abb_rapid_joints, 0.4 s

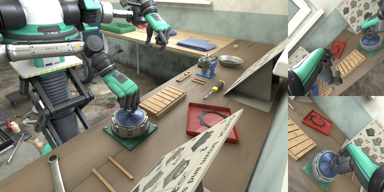R joints 86 26 -88 97 47 -68 67, 521 70 97, 1 1 -100, 98 21 1, 5, tips 17 33 124, 17 61 125, 6 45 62, -10 43 56, -22 42 50. L joints 74 74 -50 125 70 -80 38, 444 302 227, 1 -1 -100, -99 17 -1, 26, tips 16 -18 106, 16 -75 107, 6 -43 74, -10 -41 66, -22 -39 59. Torso joints 231. Base. Camera 858 -232 436, -56 63 -54, 75 67 0
T_ROB_R: MoveAbsJ [85.8,26.0,-88.2,97.3,46.9,-68.1,67.4], vmax, fine, tool0;
T_ROB_R: g_MoveTo 4.9;
T_ROB_R: Set_thumb [17.4,32.9,124.4];
T_ROB_R: Set_index [17.4,60.8,125.4];
T_ROB_R: Set_middle [6.4,44.7,62.3];
T_ROB_R: Set_ring [-9.9,43.1,55.5];
T_ROB_R: Set_little [-21.9,42.0,50.4];
T_ROB_L: MoveAbsJ [73.5,73.7,-50.3,125.1,70.2,-80.3,37.5], vmax, fine, tool0;
T_ROB_L: g_MoveTo 26.1;
T_ROB_L: Set_thumb [16.5,-18.0,106.4];
T_ROB_L: Set_index [16.4,-74.9,107.5];
T_ROB_L: Set_middle [6.5,-43.3,73.7];
T_ROB_L: Set_ring [-9.8,-40.8,66.2];
T_ROB_L: Set_little [-21.5,-39.5,59.1];
Set_torso [231.0];
Set_base [0.0,0.0,0.0];

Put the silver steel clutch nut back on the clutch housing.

T_ROB_R: MoveAbsJ [85.4,13.1,-87.5,87.7,43.1,-94.1,100.5], vmax, fine, tool0;
T_ROB_R: g_MoveTo 0.0;
T_ROB_R: Set_thumb [18.3,49.5,118.5];
T_ROB_R: Set_index [18.4,45.4,119.4];
T_ROB_R: Set_middle [6.4,44.8,62.3];
T_ROB_R: Set_ring [-10.0,43.4,55.4];
T_ROB_R: Set_little [-21.5,42.0,50.4];
T_ROB_L: MoveAbsJ [73.4,73.6,-50.5,125.1,69.8,-80.2,37.3], vmax, fine, tool0;
T_ROB_L: Set_index [16.2,-74.3,107.3];
T_ROB_L: Set_middle [6.5,-43.9,73.0];
T_ROB_L: Set_ring [-9.8,-40.8,66.3];
T_ROB_L: Set_little [-21.3,-39.5,58.5];
Set_base [-0.1,0.1,0.0];
